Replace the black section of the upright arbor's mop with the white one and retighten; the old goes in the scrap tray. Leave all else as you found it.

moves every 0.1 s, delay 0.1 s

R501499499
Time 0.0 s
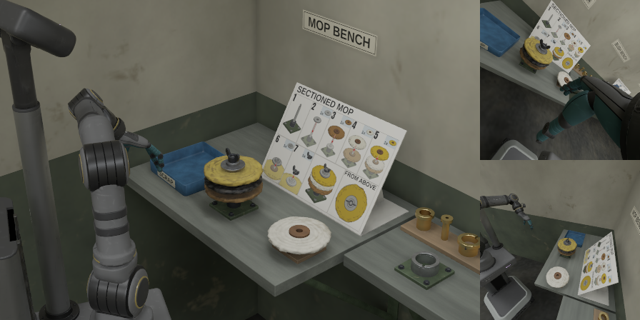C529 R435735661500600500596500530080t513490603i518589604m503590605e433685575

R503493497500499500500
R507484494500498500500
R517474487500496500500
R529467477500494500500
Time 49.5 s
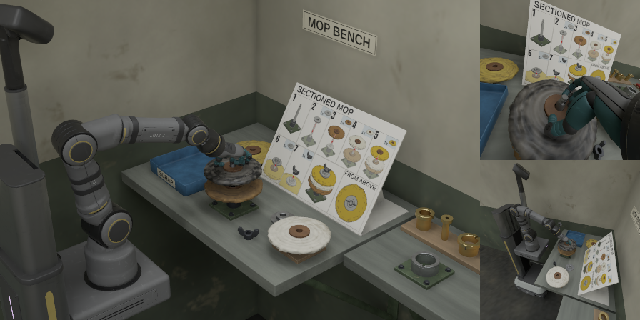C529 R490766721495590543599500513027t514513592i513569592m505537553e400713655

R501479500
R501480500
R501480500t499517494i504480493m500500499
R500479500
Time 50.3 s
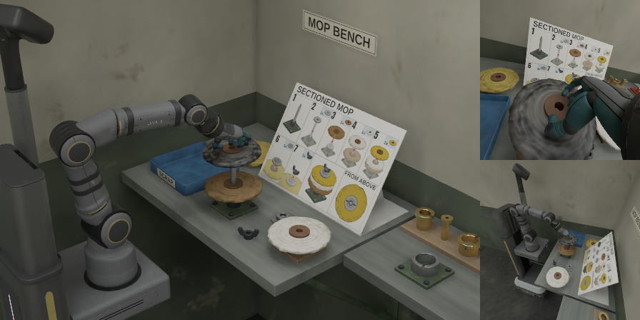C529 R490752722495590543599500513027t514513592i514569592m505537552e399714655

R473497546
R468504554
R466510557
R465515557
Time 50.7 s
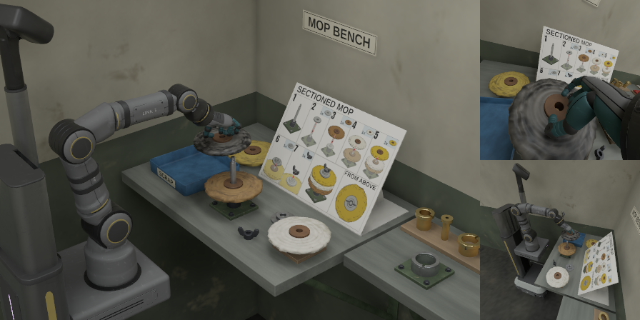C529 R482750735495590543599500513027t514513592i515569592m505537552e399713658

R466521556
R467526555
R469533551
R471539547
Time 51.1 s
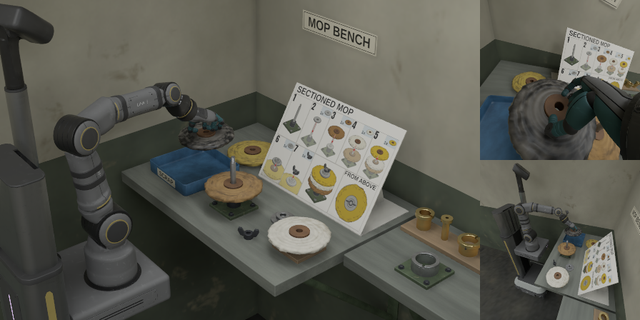C529 R470757754495590543599499513027t514513592i515569592m505537552e401712664

R476546539
R482550530
R489545519
R495535509
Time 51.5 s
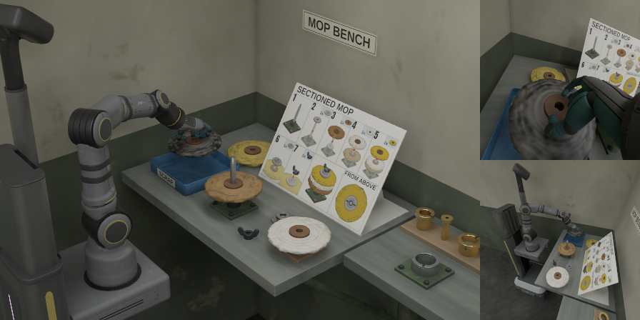C529 R461771768495590543599499513027t513513592i515569592m505537552e408711672

R498520503
hold
hold
hold
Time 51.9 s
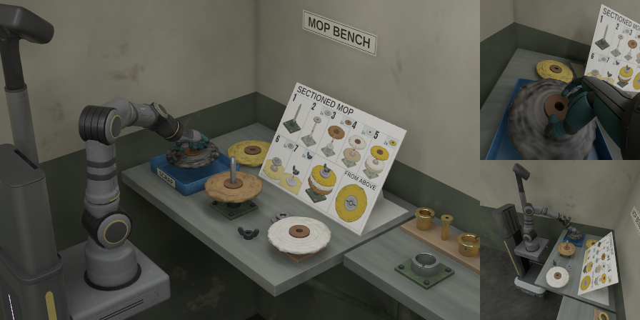C529 R459781771495590543599500513027t513513592i515569592m505537552e413712675

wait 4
R501500499
hold
hold
R501499499
hold
hold
R504507498
R506515498
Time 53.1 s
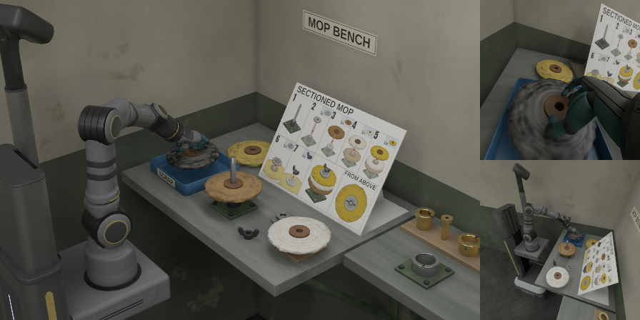C529 R459781771494590543599500513027t513513592i515569592m505537552e412712675

R506524498
R504528499t501517494i501480493
R501526499
R500520499
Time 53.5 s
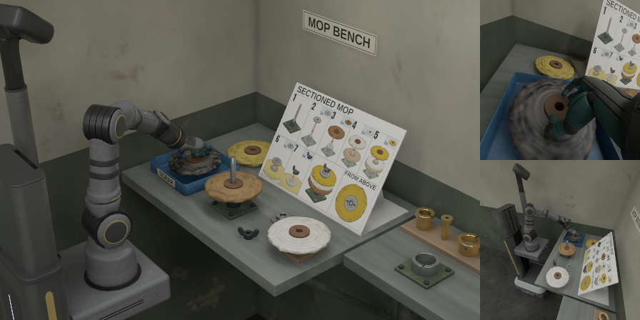C529 R461787770495590543599500513027t514513592i514569592m505537552e415712677

R500511499
hold
hold
hold
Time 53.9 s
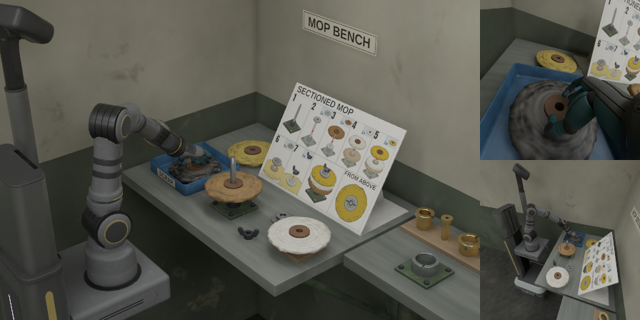C529 R461793770494590543599500513027t515513592i513569592m505537552e418712679

Rt500513496i503484496
R501498500t500505499i501494499
R501495500t500499500i500500501
R501490500t498499500i499502502
R501479499t499498500i500503503
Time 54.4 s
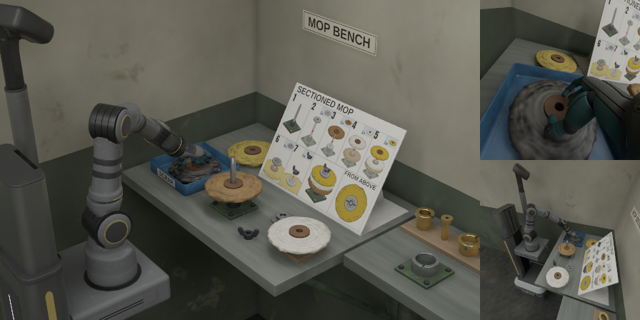C529 R461792770494590543599500513028t514512592i513569592m505537552e418712679

R501467498t500494504i500505505m500499502
R503453494t500494503i500503502m500499506
R505443488t499495503m500499507
R510440478t499497501m500500507
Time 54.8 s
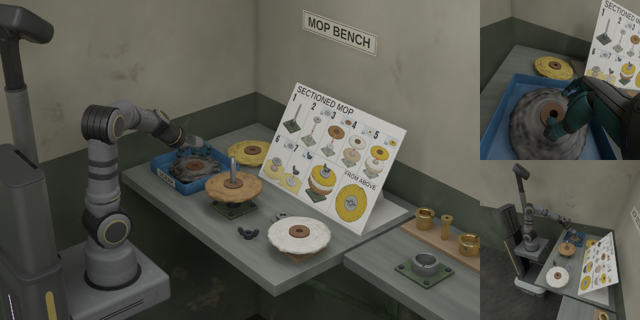C529 R461783769495590543599499513034t514508594i513573597m505537554e413712675

R514442468e474501473
R519450458m500500503
R522459451
R526468446m500500501
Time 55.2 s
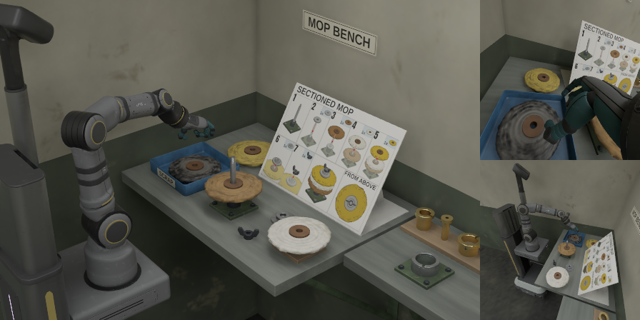C529 R465763760495590544599499513037t513505595i513573596m505536561e403712666

R529476443
R532484440
R534490440
R536495440
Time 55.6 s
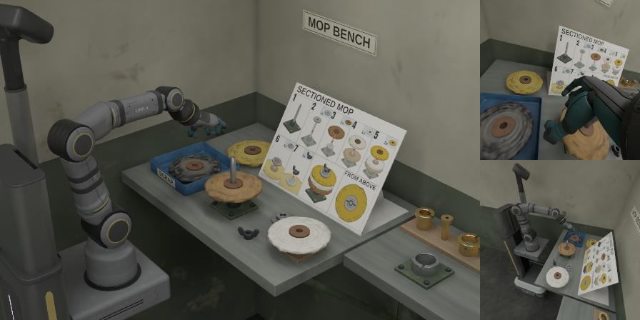C529 R474754741494590544599500513037t513505595i513573596m505536562e398714657

R537499441
R539502442
R540505443
R542509444
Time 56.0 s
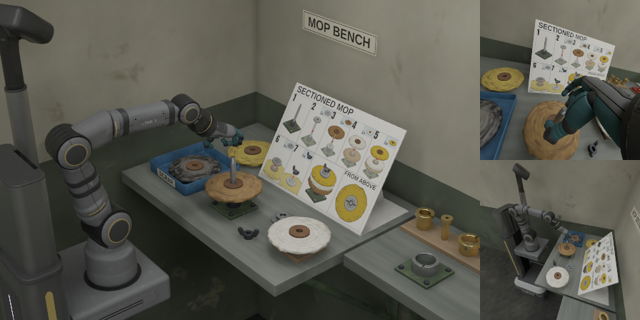C529 R487753721494590544599500514037t513505595i513573596m505536562e398715653

R542512445
R544514447
R544516448
R546520450
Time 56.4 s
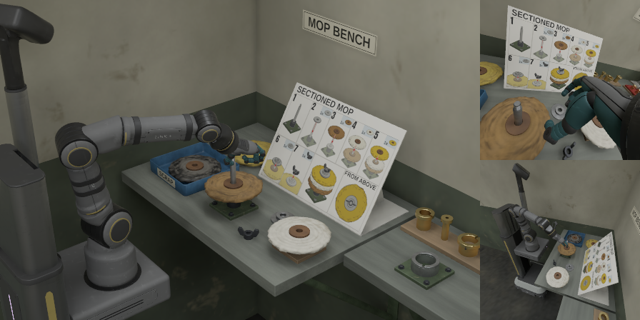C529 R501756702494590544599500514037t513505595i513573596m505536562e403714652

R546523451
R545526453499501500500
R545526455499501499500
R544530458
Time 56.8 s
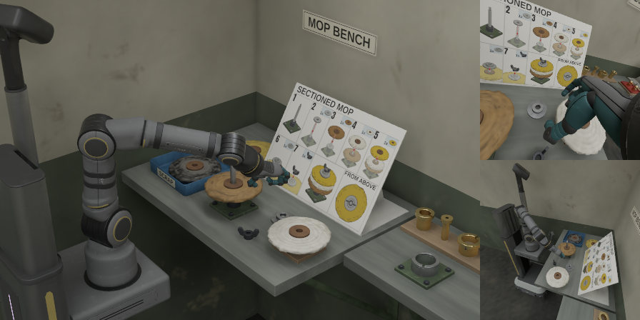C529 R516764686493590544599501514037t513505595i513573596m505536562e416712662

R542534462
R532536471
R521533481
R510521492
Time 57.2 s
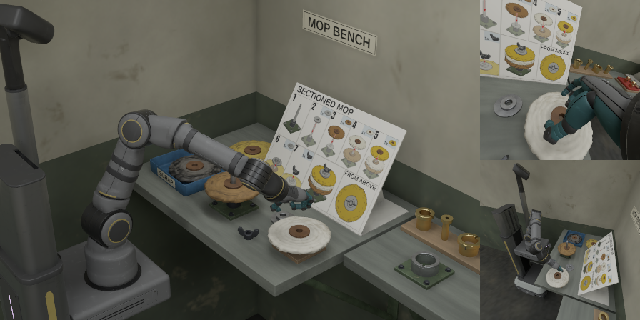C529 R529775673494590543599500513037t513505595i513573596m505536562e438718680

R504511497
hold
hold
hold
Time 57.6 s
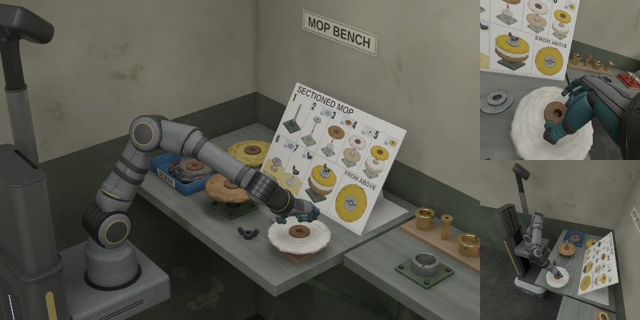C529 R532780671494590543599500513037t513505595i513573596m505536562e442720680

hold
hold
hold
R499500501
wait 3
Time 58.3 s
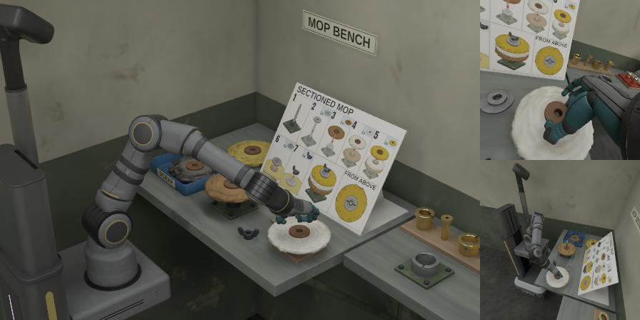C529 R532780671494590543599500513037t513505595i513573596m505536562e442720680

R503505500
R504510499
R504513498
R503512498
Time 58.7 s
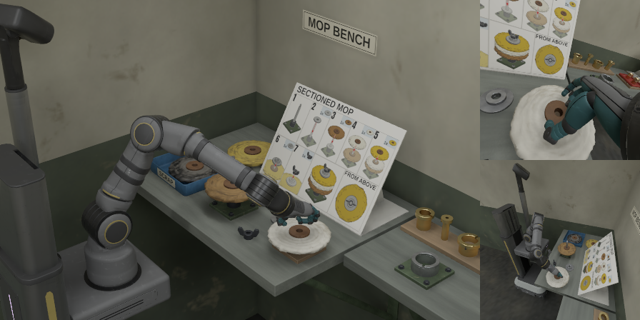C529 R532782671494590543599500513037t513505595i513573596m505536562e443721681

R501510499
R501508500
R500505500
R500503500
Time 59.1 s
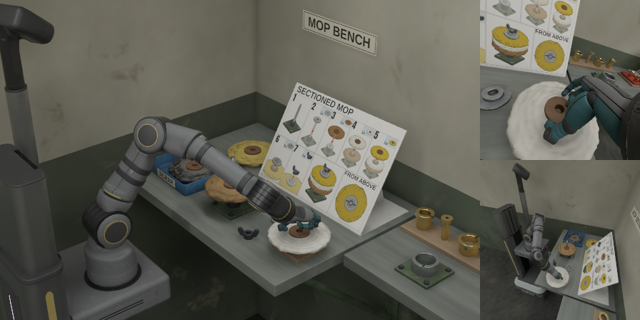C529 R533785670494590543599500513037t513505595i513573596m505536562e445722681

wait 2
Rt500504496i501495495
Rt500511495i501489495
Rt500507500i501493500m500500499
Rt500513498i501489497m500500497
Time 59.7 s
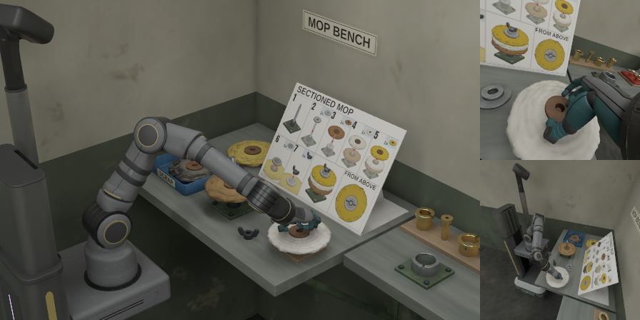C529 R533786670494590543599500513030t513509593i513568593m505536562e445722681

Rt501513497i502488496
Rt501513496i502487494m500500497
Rt501514496m500500497
Ri502486495
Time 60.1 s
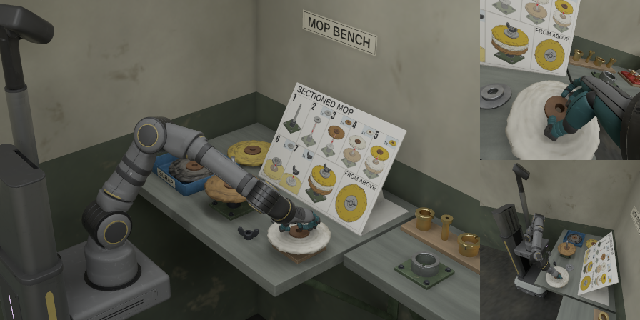C529 R533786670494590543599500513028t514511592i514567593m505536559e445722681

Rt500516495i502484494m500500497
Rt500519493i502482492
hold
R501499500t500520493i503481492m500500498
R501499500
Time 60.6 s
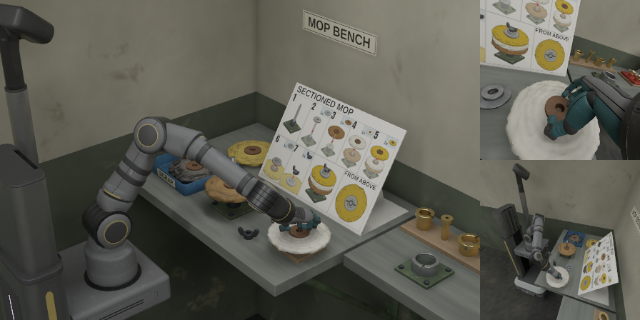C529 R533786670494590543599500513027t514512592i513568592m505536556e445722681

hold
Rm500501499
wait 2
R500498500
R500496500
